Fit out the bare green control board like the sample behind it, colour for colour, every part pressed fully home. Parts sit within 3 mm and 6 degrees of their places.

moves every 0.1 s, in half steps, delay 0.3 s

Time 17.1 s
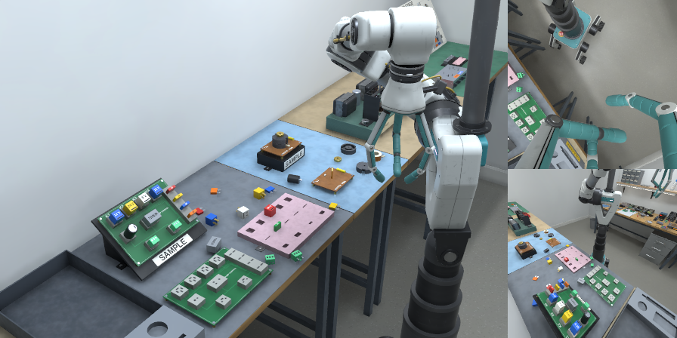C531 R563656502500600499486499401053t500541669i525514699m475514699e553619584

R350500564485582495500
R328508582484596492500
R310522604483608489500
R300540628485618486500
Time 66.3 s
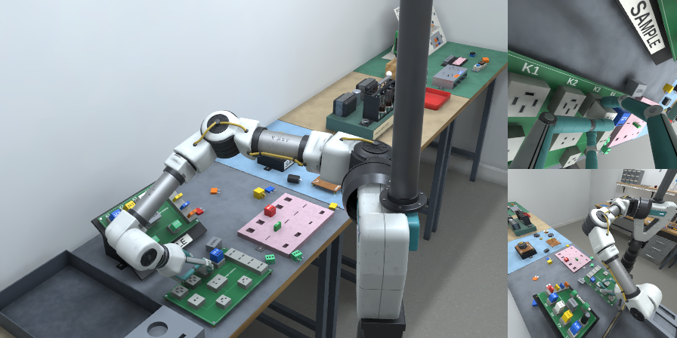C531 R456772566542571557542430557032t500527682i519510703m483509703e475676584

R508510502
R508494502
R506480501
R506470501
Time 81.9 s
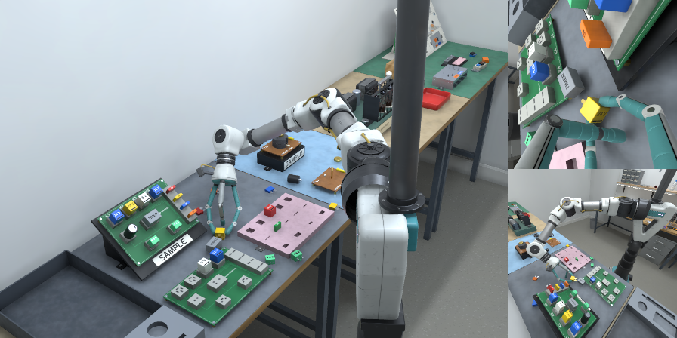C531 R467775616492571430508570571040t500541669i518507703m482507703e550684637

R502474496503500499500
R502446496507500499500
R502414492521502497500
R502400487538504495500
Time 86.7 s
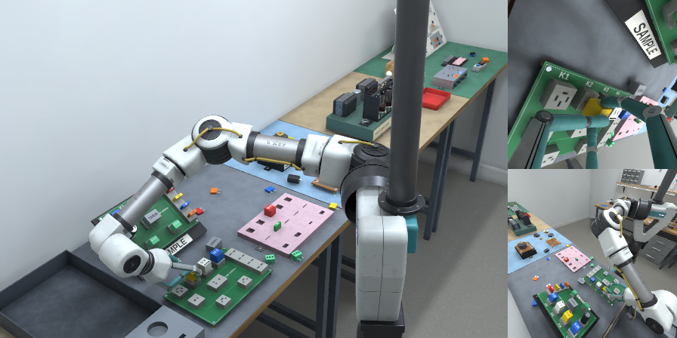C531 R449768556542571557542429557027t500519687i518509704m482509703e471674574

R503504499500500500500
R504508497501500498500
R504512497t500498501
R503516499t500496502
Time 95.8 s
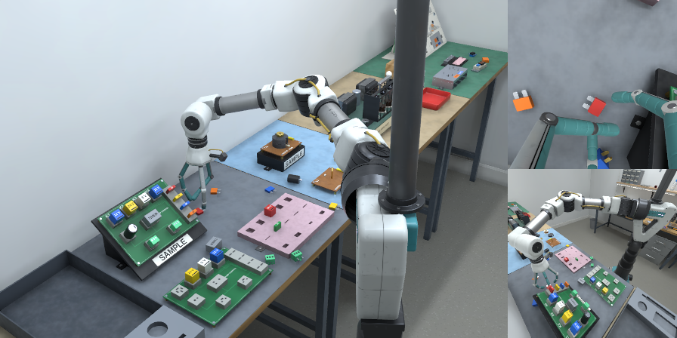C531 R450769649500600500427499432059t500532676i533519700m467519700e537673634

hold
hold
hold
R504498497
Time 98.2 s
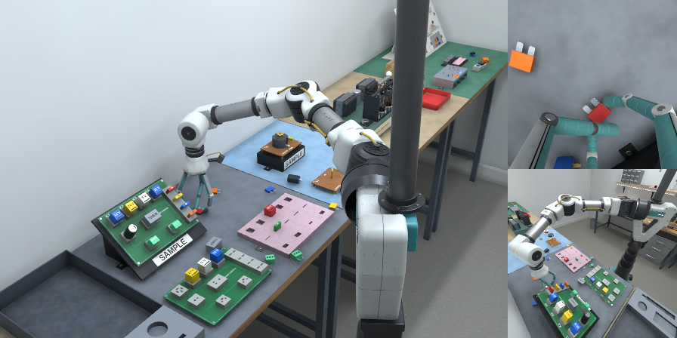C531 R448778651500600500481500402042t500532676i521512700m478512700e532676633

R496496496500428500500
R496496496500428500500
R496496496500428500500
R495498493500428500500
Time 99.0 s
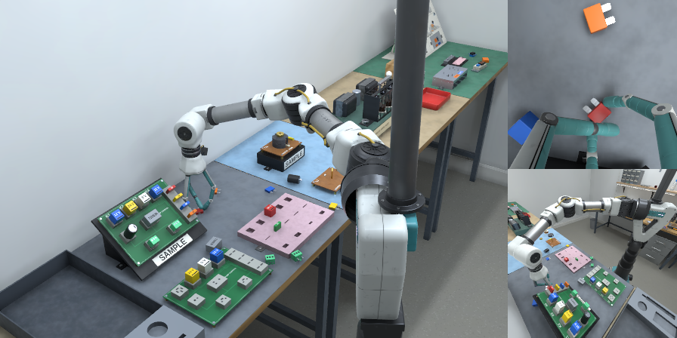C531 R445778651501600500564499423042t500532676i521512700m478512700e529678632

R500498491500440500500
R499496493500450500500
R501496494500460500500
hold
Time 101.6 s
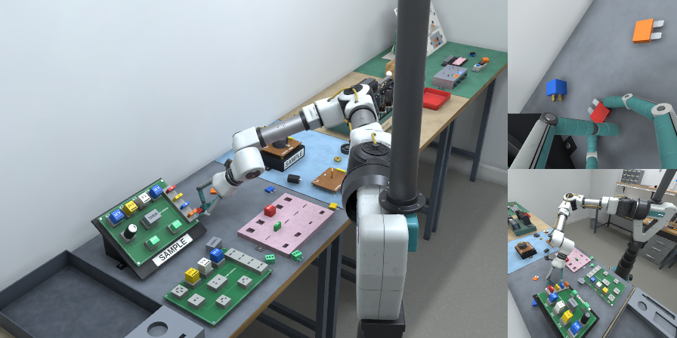C531 R446776649438572531565569468042t500532676i521512700m478512700e570681637

hold
Ri496498500m504498500
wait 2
Ri495498499m506499499
Ri494498498m508498498
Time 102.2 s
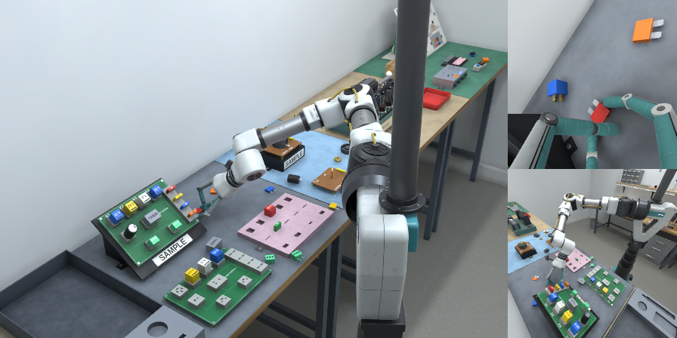C531 R446776649438572531564570468040t500532676i520511700m479511700e569681637

Ri492498497m510498497
Ri490498496m511498496
Ri489498496m512498496
Ri487499496m513499496
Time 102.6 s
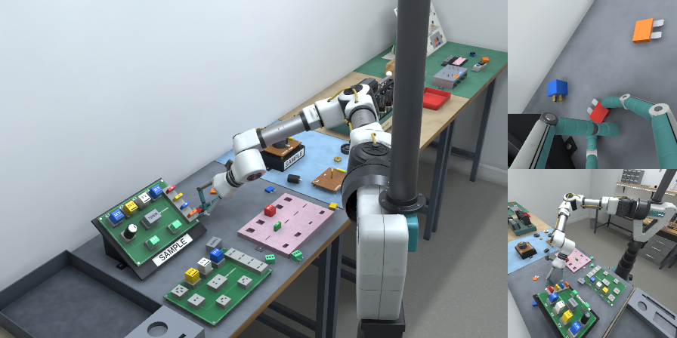C531 R446776649438572531564570468037t500532676i519510700m481510700e569681637

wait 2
R504474497
R504448497
R502416496
R503394495
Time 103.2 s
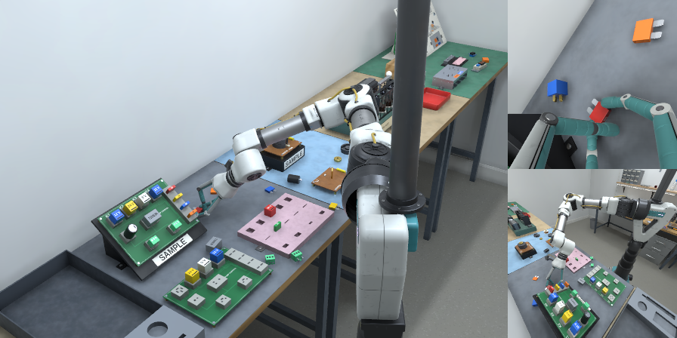C531 R446776649438572531564570468037t500532676i519510699m482510699e569681637

R501380494e542506492
R503374490502496501500
R500372478502492501500
R499380462500486500500
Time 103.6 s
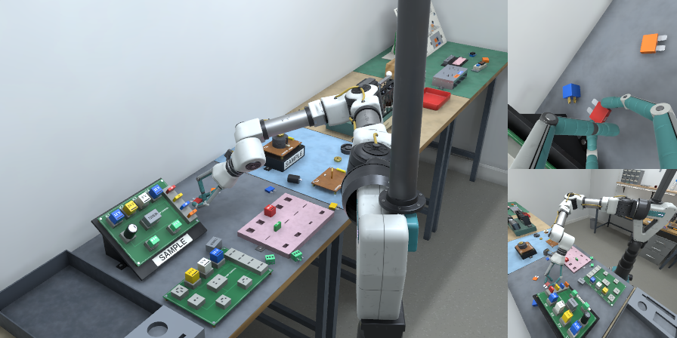C531 R446764649438572532564570468037t500532676i519510699m482510699e575681637

R496404436499476502500
R495432411499466502500
R493462392502460501500
R493480383500456500500
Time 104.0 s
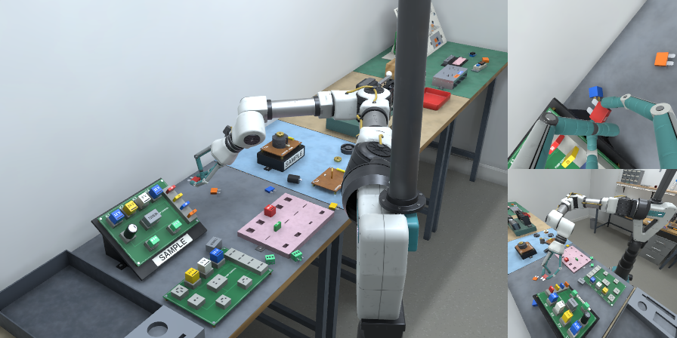C531 R446742645436571529565570471037t500532676i519510699m482510699e580682636

R493492380500454500500e496506498
R492496382499454502500
R490498381499454502500
R490498381500454500500
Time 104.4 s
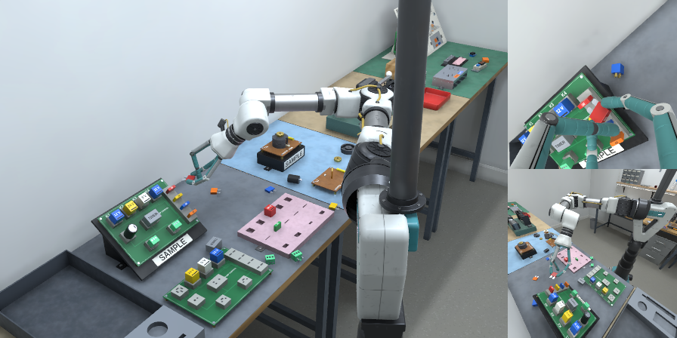C531 R444734625431571512570570489037t500532676i519510699m482510699e581682636

R491498379500454500500
R491498379500454500500
R491498379497454501500
R488498380497454501500
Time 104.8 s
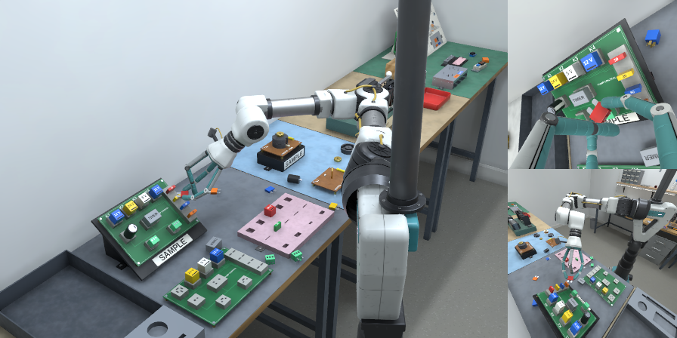C531 R442734603430571492571570509037t500532676i519510699m482510699e576681637

R488498380500456500500
R488498380500456500500
R489498378500454500500
R488498380500454500500e419484498
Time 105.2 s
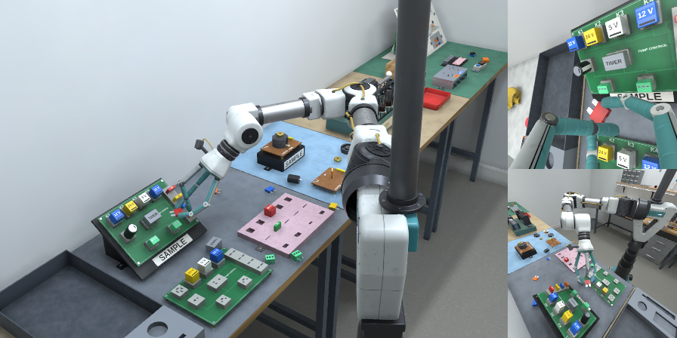C531 R440734583434571475566571526037t500532676i519510699m482510699e569679638

R487496382499456502500
R488496385499458502500
R490498394498462499500
R491498411498468499500
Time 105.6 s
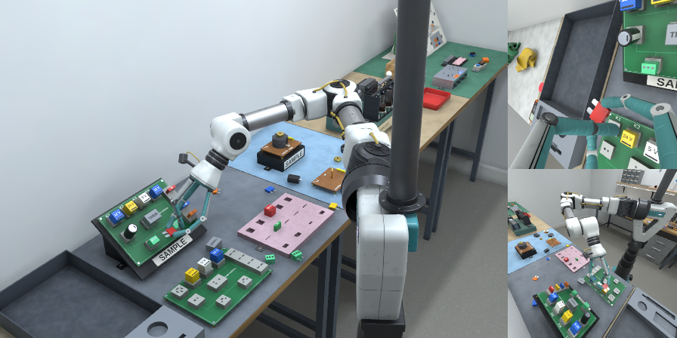C531 R438734561444571458557570543037t500532676i519510699m482510699e554677638

R495498444500478500500
hold
hold
R504498497
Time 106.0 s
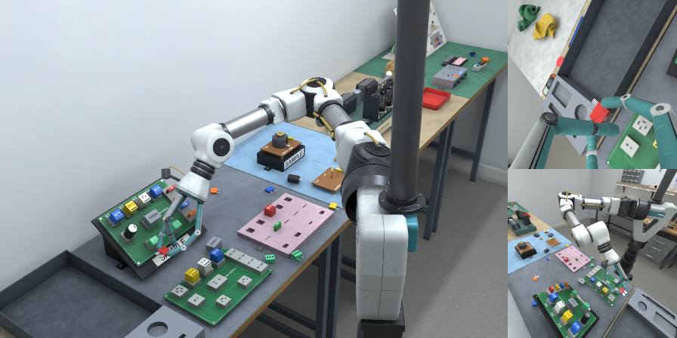C531 R436734540456571445544570556037t500532676i519510699m482510699e536674634

hold
hold
hold
B498497500
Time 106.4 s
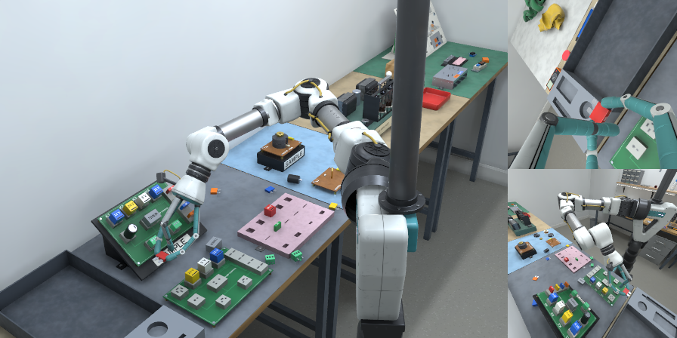C531 R436734538458571444542570557037t500532676i519510699m482510699e536674634

B494489500
B487476501
B480463502
B475453502
B472447502
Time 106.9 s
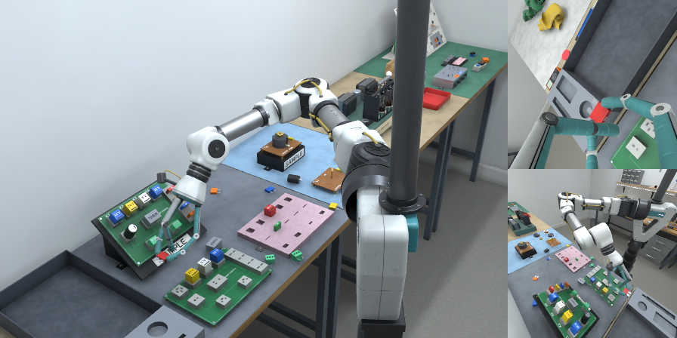C531 R437734539458571444542570557037t500532676i519510699m482510699e537674636

B470445502
B471447502
B474453501
B478462501
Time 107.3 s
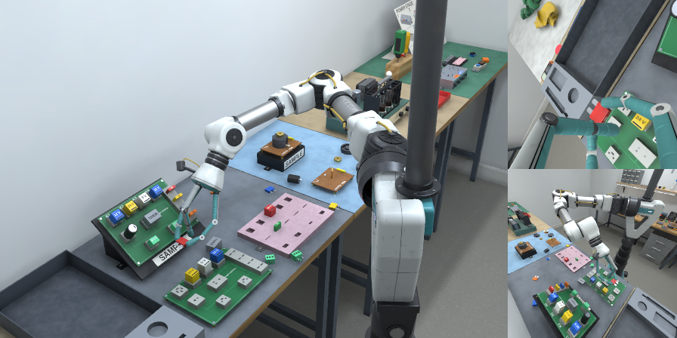C531 R449734556458571444542570557037t500532676i519510699m482510699e549675653

B484472501
B491484501
hold
hold
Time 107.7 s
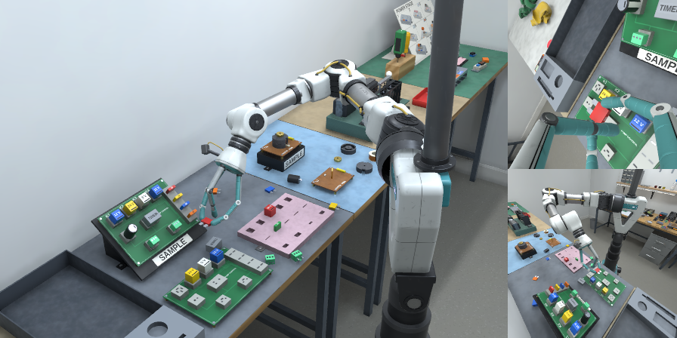C531 R463734576458571443542571557037t500532676i519510699m482510699e561674672

hold
hold
hold
hold
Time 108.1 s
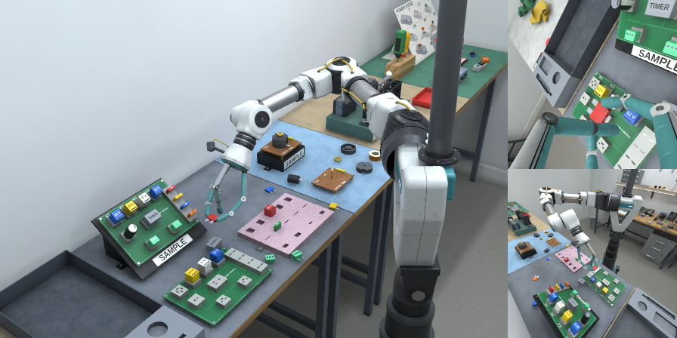C531 R465734578458571443541570558037t500532676i519510699m482510699e562674675

R503498504
hold
hold
hold
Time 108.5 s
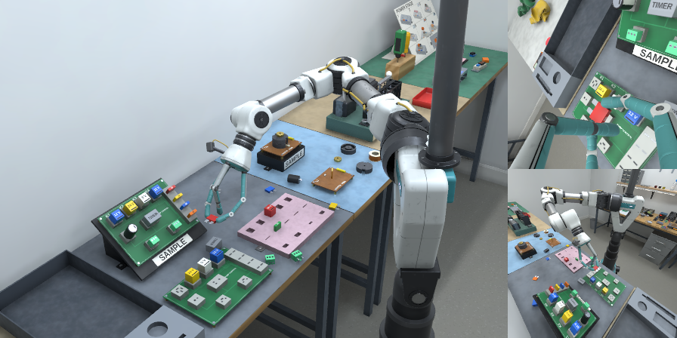C531 R465734578458571443542570558037t500532676i519510699m482510699e563674675

R504522497
R505550498
R504580500500502500500
R504592500
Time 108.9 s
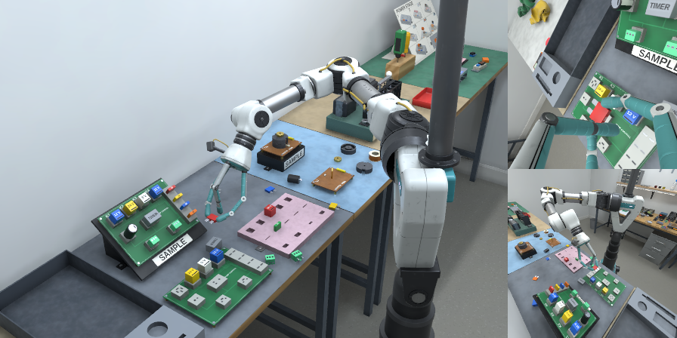C531 R465734578458571443542570558037t500532676i519510699m482510699e564674675

R505592498
R505584498
R504570497
R504556497e493518496
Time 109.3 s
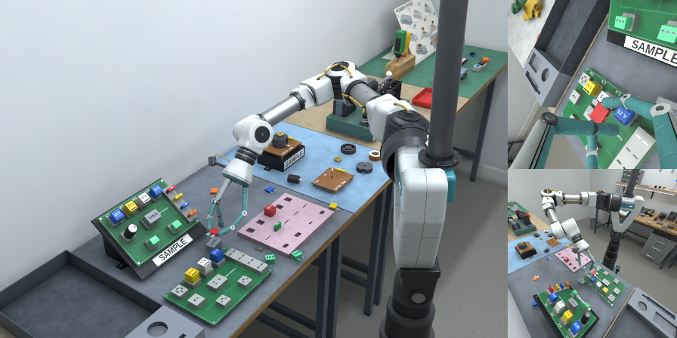C531 R465748578458571443542570557037t500532676i519510699m482510699e563678675

R504534497e496508498
hold
hold
hold
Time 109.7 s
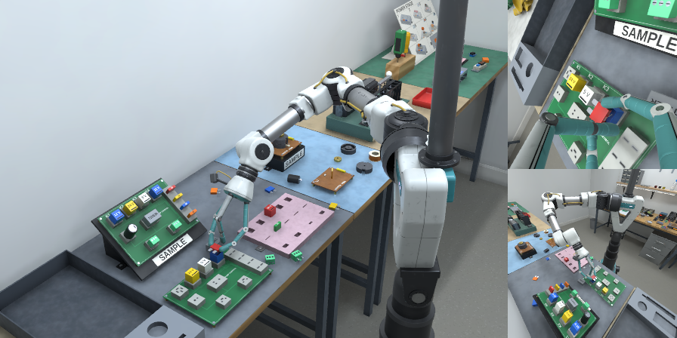C531 R466760578458571443542571557037t500532676i519510699m482510699e561683674

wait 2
Ri503502500m497502500
Ri505503500m495503500
Ri506503500m494503500
Ri502501500m497501500
Ri498500500m501500500
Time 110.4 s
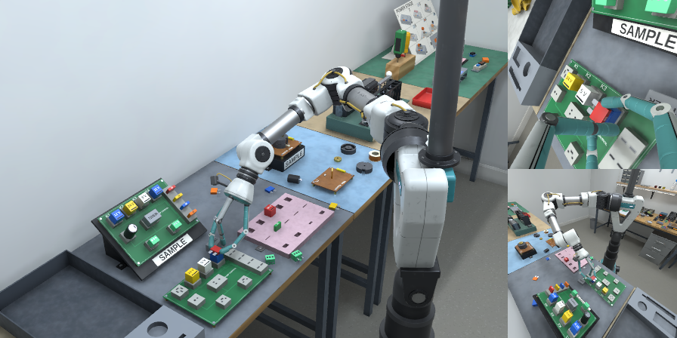C531 R466762579458571443542571557038t500532676i520510699m481510699e561682674

hold
hold
hold
hold
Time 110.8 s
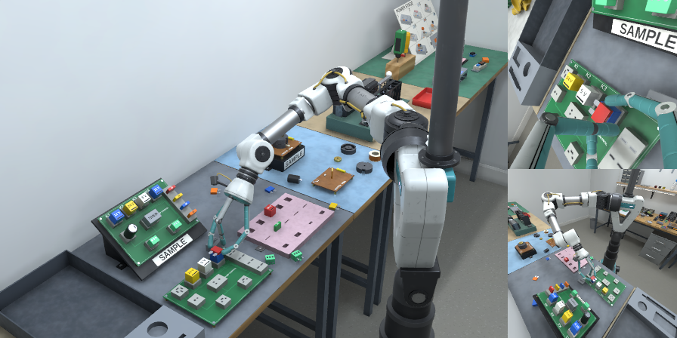C531 R466762579458571443542571557045t500532676i524513699m477513699e561682674

hold
Ri499500501
hold
R501498498
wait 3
R504500497496502503500
R505502498493502505500
R507504499491502504500
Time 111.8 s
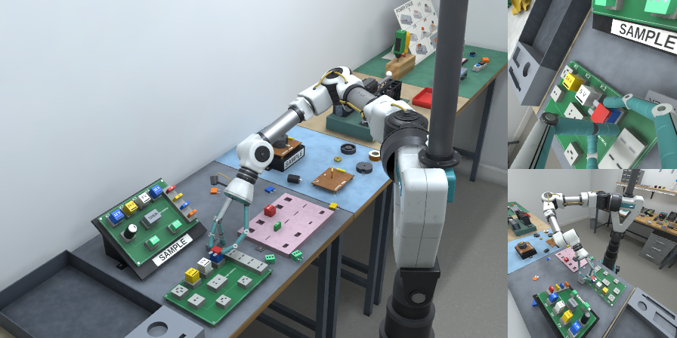C531 R466762579458571443542571557042t500532676i521513700m478513699e561683674

R506502501494500504500
R503500499496500503500
hold
R502498496
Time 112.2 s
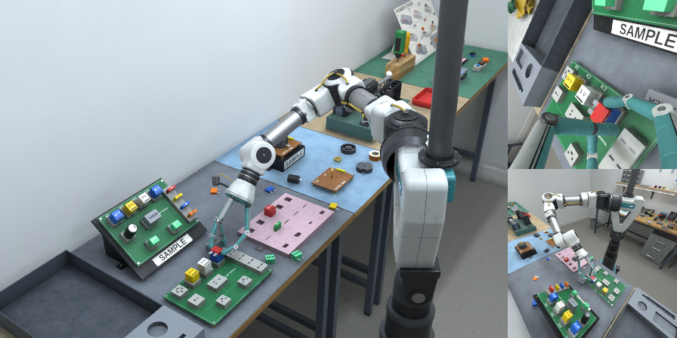C531 R466762579456568441541573554042t500532676i521513700m478513699e563684675

hold
hold
Ri496497500m505497501
hold
Rm504498500
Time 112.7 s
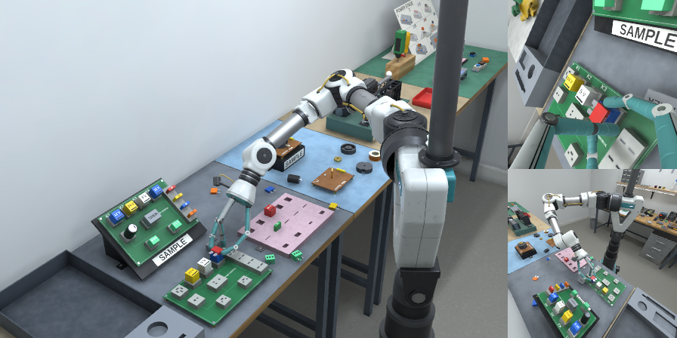C531 R466762579455567440540575553042t500532676i521513700m478513699e564685675

Ri495498499m506498499
Ri493498498m508498498
Ri491498497m509498497
Ri489498496m510498496
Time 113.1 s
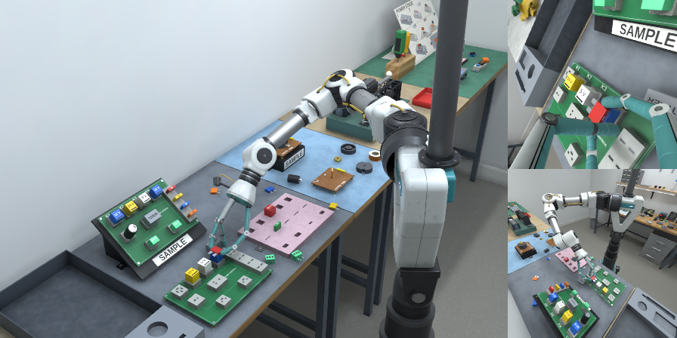C531 R466762579455567440540575553038t500532676i520510700m481510700e564685675

Ri487499496m511498496
Ri486500496m512499496
hold
hold
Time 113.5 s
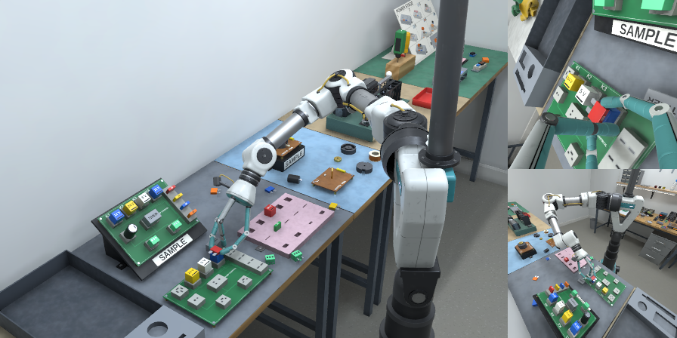C531 R466762579455567440540575553037t500532676i519509699m481510699e564685675

R502484496506492496500
R502472496513484491500
R502464496528470485500
R504468497537460480500
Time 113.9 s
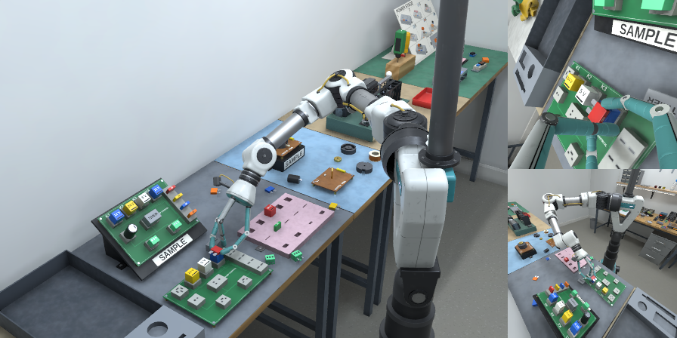C531 R466762579455567440540574553037t500532676i518511699m481510699e564685675

R504474496546452480500
R506482496550448480500
R509486496553446484500e398446445
R513488495555446487500
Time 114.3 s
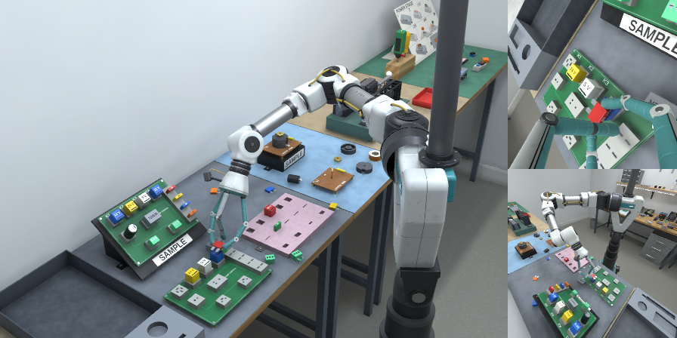C531 R468758579473579445535561571037t500532676i518511699m481510699e557681673

R516490495557446493500
R519492494557446497500
R519494494556446503500
R521498495555446507500
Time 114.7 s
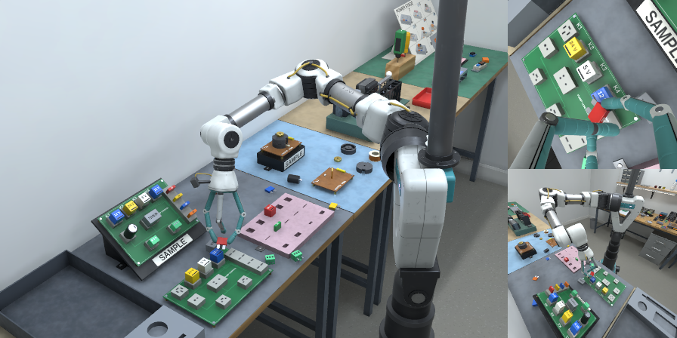C531 R471757581497596473507527596037t500532676i518511699m481510699e535669661

R521498493555446511500e444444432
R523500494553446515500
R525502495552446521500
R529504496548446524500
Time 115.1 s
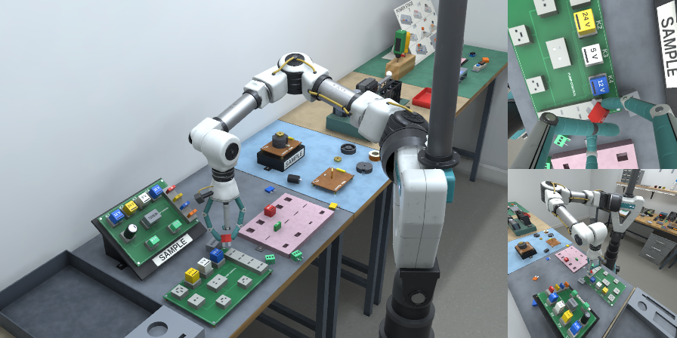C531 R474757582499600502478498598037t500532676i518511699m481510699e525662652

R528508498546446529500
R528512498542448532500
R525520499538452532500
R521526499532458529500
